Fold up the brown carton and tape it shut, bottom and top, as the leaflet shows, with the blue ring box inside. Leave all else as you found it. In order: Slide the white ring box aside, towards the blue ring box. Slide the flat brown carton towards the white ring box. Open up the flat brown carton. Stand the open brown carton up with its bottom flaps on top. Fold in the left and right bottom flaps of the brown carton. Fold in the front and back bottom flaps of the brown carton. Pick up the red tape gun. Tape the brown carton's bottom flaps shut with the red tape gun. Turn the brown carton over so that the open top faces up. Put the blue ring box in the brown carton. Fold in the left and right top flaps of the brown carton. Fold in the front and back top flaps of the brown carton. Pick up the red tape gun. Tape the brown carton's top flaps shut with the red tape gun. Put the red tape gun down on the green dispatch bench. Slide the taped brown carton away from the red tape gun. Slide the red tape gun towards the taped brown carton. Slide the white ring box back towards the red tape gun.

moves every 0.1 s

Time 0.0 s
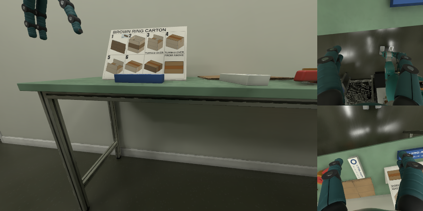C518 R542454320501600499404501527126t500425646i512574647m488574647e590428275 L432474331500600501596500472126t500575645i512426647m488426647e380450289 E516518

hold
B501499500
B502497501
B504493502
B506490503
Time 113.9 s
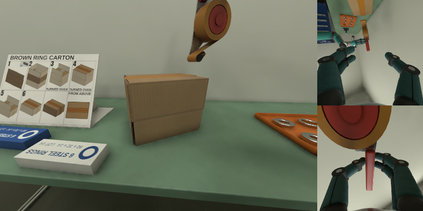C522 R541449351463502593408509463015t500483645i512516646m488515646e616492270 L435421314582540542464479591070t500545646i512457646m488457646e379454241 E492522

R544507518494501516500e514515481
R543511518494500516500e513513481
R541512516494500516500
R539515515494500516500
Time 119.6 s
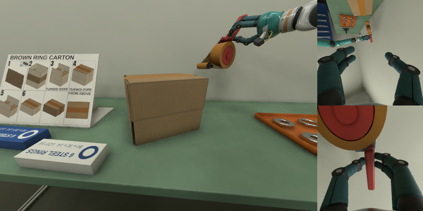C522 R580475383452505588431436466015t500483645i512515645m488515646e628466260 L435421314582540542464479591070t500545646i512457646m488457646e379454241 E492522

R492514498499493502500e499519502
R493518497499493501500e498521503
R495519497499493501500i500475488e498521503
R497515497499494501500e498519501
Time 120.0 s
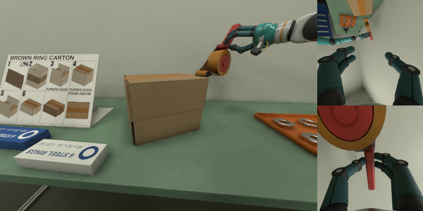C522 R577482381443506582436434460015t500483645i512515645m488515646e627475261 L435421314582540542464479591070t500545646i512457646m488457646e379454241 E492522

R498517497499496501500e498518501
R499512498500497501500e499513500
R500511498499498501500e499510501
R500506499
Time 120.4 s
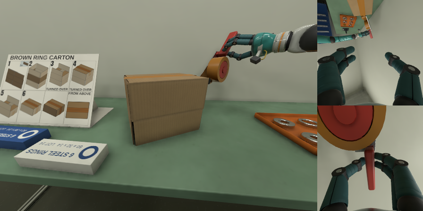C522 R576489380439507579439433458015t500483645i512515645m488515646e626481261 L435422314582540542464479591070t500545646i512457646m488457646e379454241 E492522

hold
hold
hold
hold
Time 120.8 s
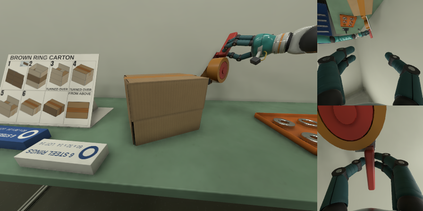C522 R576490380439507579439433458015t500483645i512515645m488515646e626482261 L435421314582540542464479591070t500545646i512457646m488457646e379454241 E492522

hold
hold
R500497499
R500494499
R500494499
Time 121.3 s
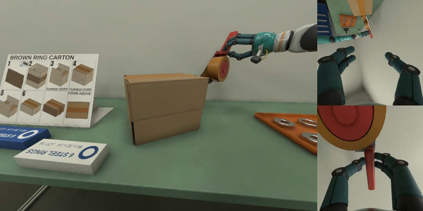C522 R577488380439507579439433458015t500483645i512515645m488515646e626481261 L435421314582540542464479591070t500545646i512457646m488457646e379454241 E492522

hold
hold
hold
R500502499499499500500
R501510497495498499500
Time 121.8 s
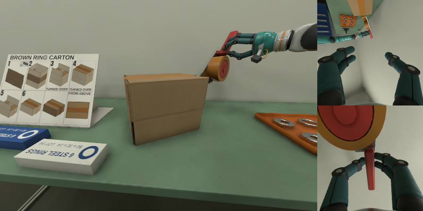C522 R576489380438507578439433458015t500483645i512515645m488515646e626481261 L435421314582540542464479591070t500545646i512457646m488457646e379454241 E492522

R503521495490497497500e500496501
R507530493486496494500e500495501
R512540490481497492500e500492501
R519542488478499492500e500490501
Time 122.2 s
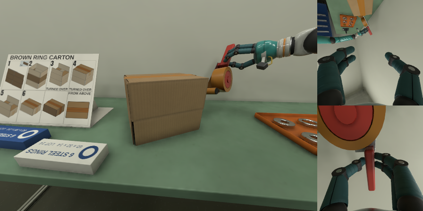C522 R579503377436529572435431469015t500483645i512515645m488515646e626478261 L435421314582540542464479591070t500545646i512457646m488457646e379454241 E492522

R523539488479502492500e500490501
R522532489482503492500t500532482i500476489m500476489e500492501
R517520492488503495500e500495500
R509508496494502498500
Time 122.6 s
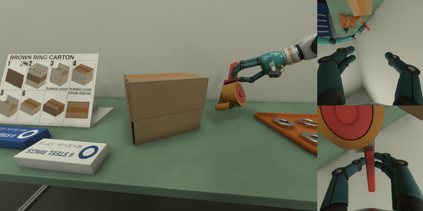C522 R588517372442552563427433488015t500483645i512515646m488515646e626475261 L435421314582540542464479591070t500545646i512457646m488457646e379454241 E492522

hold
R499500499
hold
hold
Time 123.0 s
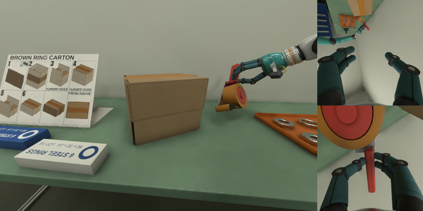C522 R589518372444554563426433491015t500483645i512515646m488515646e626475261 L435421314582540542464479591070t500545646i512457646m488457646e379454241 E492522

R487504495
R469513488499499500500
R465519483494497497500
R473519480488496493500
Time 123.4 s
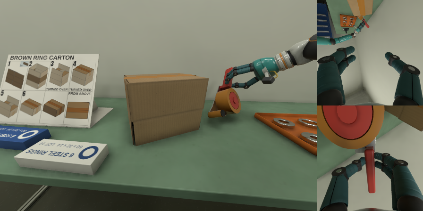C522 R579524367444557560425435491015t500483645i512515646m488515646e627474261 L435421314582540542464479591070t500545646i512457646m488457646e379454241 E492522

R480515478485495491500
R482514476484495490500
R482513475485496489500
R483513474485496488500
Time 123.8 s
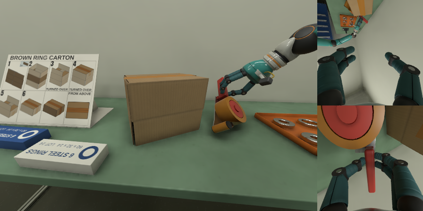C522 R571531357451576542416446499015t500483645i512515646m488515646e624467264 L435421314582540542464479591070t500545646i512457646m488457646e379454241 E492522

R485514473485497488500
R487515473486498487500
R490515474486498486500
R493515476487498486500
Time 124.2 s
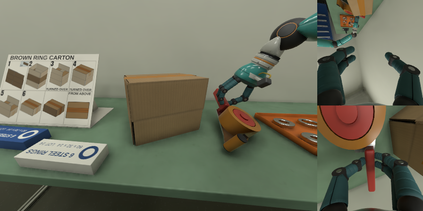C522 R566538345467592522406465506015t500483645i512516646m488516646e619463269 L435421314582540542464479591070t500545646i512457646m488457646e379454241 E492522

R496516477488499485500
R500516477489500485500
R503515479490501485500
R506515481490501484500
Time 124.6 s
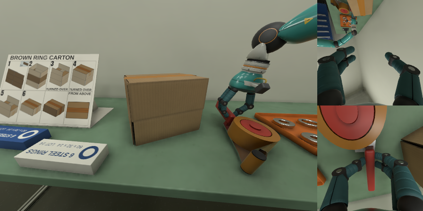C522 R566545335489599506401489509015t500483645i512516646m488516646e614462274 L435421314582540542464479591070t500545646i512457646m488457646e379454241 E492522

R505510487493501488500
hold
hold
hold
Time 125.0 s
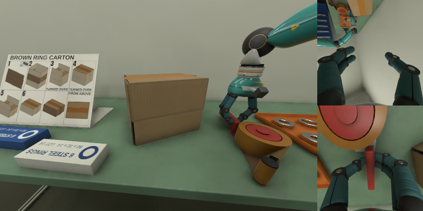C522 R568548331500600500401500511015t500483645i512516646m488515646e611462276 L435421314582540542464479591070t500545646i512457646m488457646e379454241 E492522

hold
R499500500501500499500
R499502500
hold
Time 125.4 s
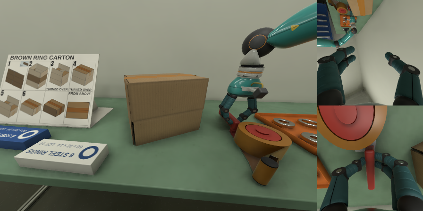C522 R568548331500600501401500511015t500483645i512516646m488516646e611462276 L435421314582540542464479591070t500545646i512457646m488457646e379454241 E492522

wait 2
R500500500t500520491i500484494m500485494
Rt500504499i500497499m500497499
Rt500499500i500501500m500501500
Rt500498500i500502500m500502500
Rt500497500i500503500m500503500
Rt500494500i500506500m500506500
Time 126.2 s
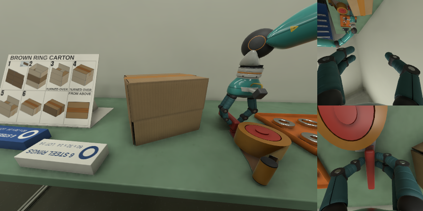C522 R568548331500600501401500511022t500479645i512519646m488519646e611462276 L435421314582540542464479591070t500545646i512457646m488457646e379454241 E492522

Rt500485500i500515500m500515500
R500500500t500479500i500522500m500522500
Rt500482500i500519500m500519500
hold
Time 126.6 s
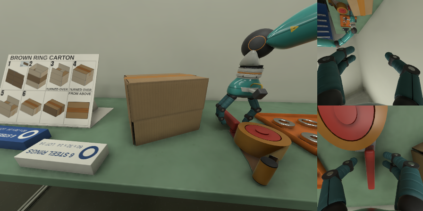C522 R568548331500600501401500511063t500459646i512539647m488539647e611462276 L435421314582540542464479591070t500545646i512457646m488457646e379454241 E492522

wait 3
Rm500501500
hold
hold
R500474500i500499500m500499500 L499507498499501501500
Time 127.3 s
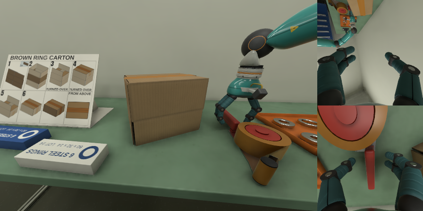C522 R568548331501600501401501511069t500456646i512542646m488543647e611462276 L435422314582540542464479591070t500545646i512457646m488457646e379454241 E492522

R500448500t500509499i500493500m500493500 L498515496498502503500
R499438499t500503500i500496500m500497500 L497517495498502504500
R500443498500498500500t500510499i500492500m500493500 L498518495498502504500
R500451499503493500500t500499500i500500501m500499500 L498518496498502505500
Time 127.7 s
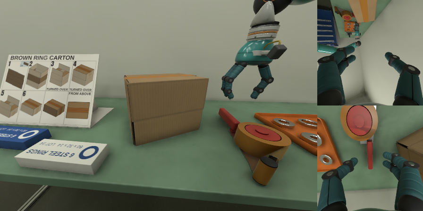C522 R568522331500600503400500508056t500464645i512536646m488537647e613452272 L434429312580546538468480593070t500545646i512457646m488457646e378457239 E492522

R500461499507487500500t500499500i500501500 L498517496498502505500
R501471498511480499500e512486483 L498517495498502504500
R500477498514474499500 L498517495498501504500
R500481499516472499500 L498517495498501504500
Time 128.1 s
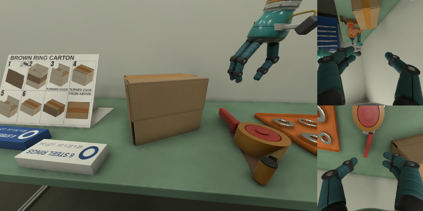C522 R567509331497598520403502475059t500461645i512538647m488537647e618447265 L433437310578552535471480594070t500545646i512457646m488457646e376459237 E492522

R500484500516472499500 L498517495498502504500
R500488501516472499500 L498517496498502504500
R500492502516472499500 L498517496498502505500
R500494502516472500500 L497518496498502505500
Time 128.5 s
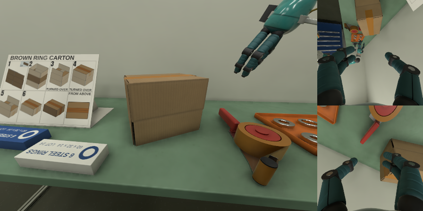C522 R567504332485591540422514439059t500461645i512538646m488537647e626447255 L432445308575558531475481595070t500545646i512457646m488457646e375460235 E492522

R500495501516472500500 L498518495498502504500
R500496502516472499500 L498517495498502504500
R500496503516472499500 L498517495498502504500
R500497503516472500500 L498517496498502504500
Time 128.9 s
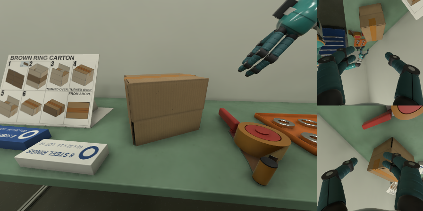C522 R566502333466580550454532417059t500461645i512538646m488537647e632448246 L431453306572564527479483596070t500545646i512457646m488457646e373462233 E492522

R500497503516472500500 L498517496498502504500
R501497504516473499500 L498517495498502504500
R500497505516473499500 L498517495498502504500
R500497505517472499500 L497518496498502504500
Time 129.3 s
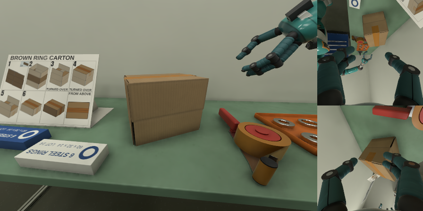C522 R566501335446568549490552415059t500461645i512538646m488537647e634450242 L430461304569569523483484597070t500545646i512457646m488457646e372464232 E492522

R500497505517471498500 L498517496498502505500
R499497505517471498500 L498517496498501505500
R499497505515474499500 L498516496498501504500
R499498503510483500500 L499510497
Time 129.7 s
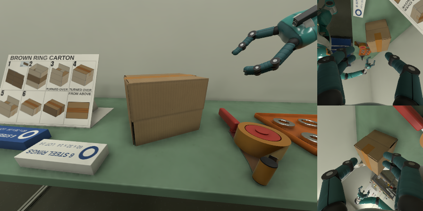C522 R565499337429559538522570432059t500461645i512538646m488537647e634454245 L429468302565574520486486598070t500545646i512457646m488457646e371465230 E492522

L499503499
hold
L500500500
hold
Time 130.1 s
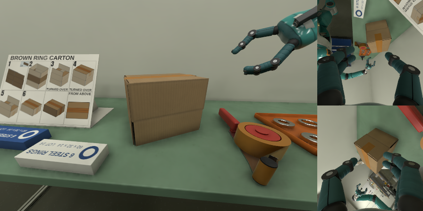C522 R565499336428558537524571434059t500461645i512538646m488537647e634455246 L429468302565573520486486598070t500545646i512457646m488457646e371466230 E492522

hold
R500501500
R500501501 L501500500
hold
hold
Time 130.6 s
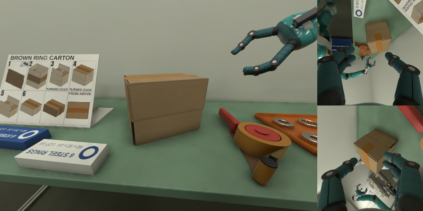C522 R565500337428559537524571433059t500461645i512538646m488537647e634455246 L429468302565573520486486598070t500545646i512457646m488457646e371466230 E492522

hold
B501498503
B504492512
R501501500 B509484525
L502500502 B513476536
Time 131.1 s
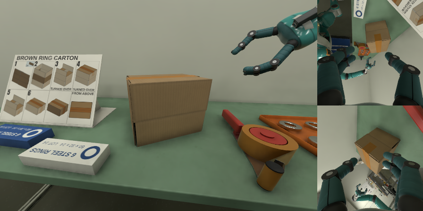C522 R565499337428559537524571434059t500461645i512538646m488537647e634455246 L429469302565573520486486598070t500545646i512457646m488457646e372466231 E492522

B516472541
B516471543
B515474540
B512479532
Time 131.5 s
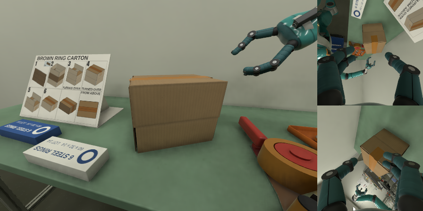C522 R565500337428559537523571433059t500461645i512538646m488537647e633455246 L429468302565574520486486598070t500545646i512457646m488457646e371466230 E492522

B507487521
B503495509
hold
hold
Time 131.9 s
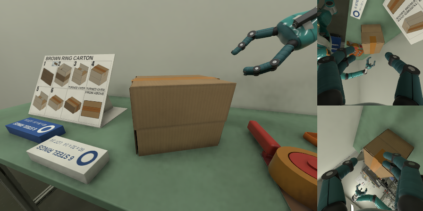C522 R565500337428559537524571434059t500461645i512538646m488537647e634455246 L429468302565573520486486598070t500545646i512457646m488457646e371466230 E492522

hold
hold
hold
hold
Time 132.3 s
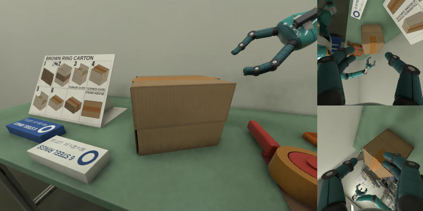C522 R565500337428559537524571433059t500461645i512538646m488537647e634455246 L429468302565574520486486598070t500545646i512457646m488457646e371466230 E492522

hold
R500506501499500500500e501507502 L500505501499500500500
R500518502498500500500e502517505 L500517504498500500500e496512505
R500528502498500500500e504525506 L500526505498500500500e493521506
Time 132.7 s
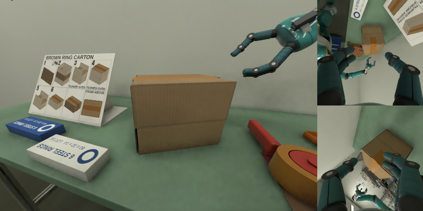C522 R565502337428559536524570432059t500461645i512538646m488537647e634457247 L429470303565574519486488598070t500545646i512457646m488457646e371466231 E492522

R499524501e504524502 L500524502e491522504
R500512499e503516498 L500513497e492518501
R500503497502500500500e502509496 L500504494502500500500e494512499
R500493498503500500500e501502495 L500494495503500500500e497504496
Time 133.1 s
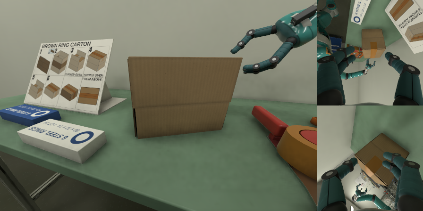C522 R565498338428560536524569432059t500461645i512538646m488537647e635453248 L429467303565574518486488598070t500545646i512457646m488457646e367463233 E492522

R500493499 L500494498e500497499
Le500500499
hold
hold
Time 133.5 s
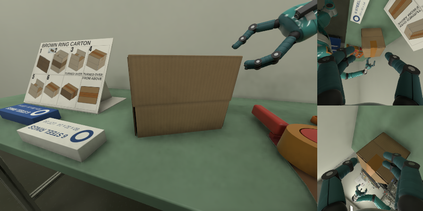C522 R565495337428559537524571433059t500461645i512538646m488537647e636452247 L429464303565574520486486598070t500545646i512457646m488457646e367462232 E492522

R499499494508500502500 L520516506513501503500t500496499i500505500m500505500
R498498488515500504500 L539532512526501507500
R498500488516500503500 L545538513530501508500t500495499
R498504491515501502500 L545537514530501508500t500493500i500506500m500505500
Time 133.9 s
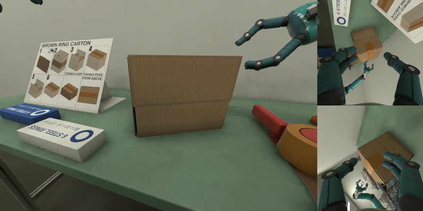C522 R564494334426549546521582447059t500461645i512538646m488538647e635444241 L442475308559570541489456589063t500541645i512461646m488461646e366466230 E492522

R497509496511501502500 L542535514528501507500t500498500i500501500m500501500
R496511500508500501500 L537531512526501506500e503518508
R494515501507500501500 L535533511524501505500
R492519503506500501500 L534537512523501505500m500499500e514553519
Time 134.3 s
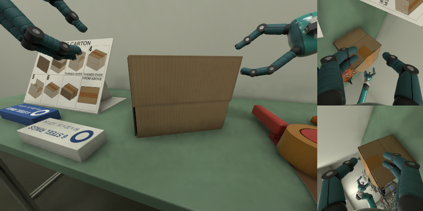C522 R562499333425539553518589459059t500461645i512538646m488538647e635444241 L458489314553554565497425566059t500538645i512462646m488463646e368475234 E492522

R490524506504500501500 L531542514522501505500e523578517
R489527508504500501500 L527547516520500505500
R490525508504500500500 L521545514516500504500
R494514505 L512526507510500502500
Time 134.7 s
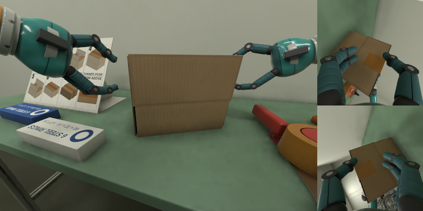C522 R557509336424535555517592465059t500461645i512538646m488538647e637456246 L470507321551537578503409541059t500539645i512462646m488462646e378505238 E492522

L504508501
hold
hold
hold
hold
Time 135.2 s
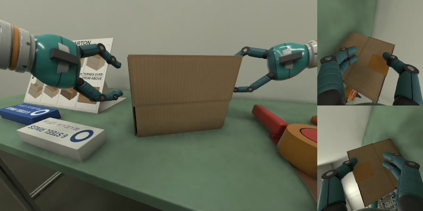C522 R557510336425535556517592465059t500461645i512538646m488538647e637457247 L471509321551535579504408538059t500539645i512462646m488462646e380509237 E492522

R500499499 L499500500
R500497499 L499499500
hold
hold
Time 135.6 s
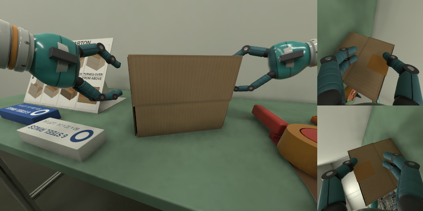C522 R557509336425535556517592465059t500461645i512538646m488538647e637457246 L471509321551535579504408538059t500539645i512462646m488462646e379508237 E492522

hold
R489500497 L509500500
R477500494500499500500 L519500500500499500500
R473501493 L524500501
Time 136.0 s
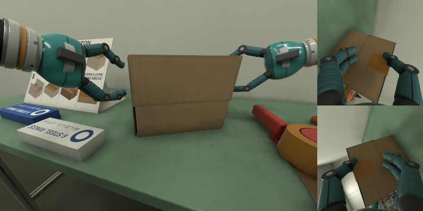C522 R554509335424535555517592465059t500461645i512538646m488538647e637458248 L473509321550535579504408539059t500539645i512462646m488462646e383511240 E492522

R475500494500499500500 L522500501e519509517
R485500496 L513500501
R489500494
Lt500501501
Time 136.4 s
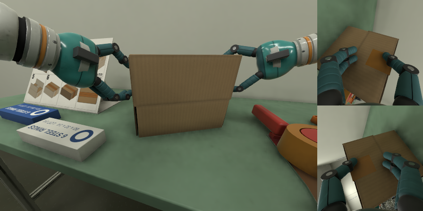C522 R548509334425535556518592465060t500461645i512538646m488538646e636460249 L478509322548536580504408539059t500538645i512462646m488462645e387513244 E492522

Rm500501501 Lm500500502
R489499495499497501500 L509499500500501498500t500502501
R488496495497497501500 L509496500497501498500
R488492495494497500500t500500501 L509492501495501497500m500500502
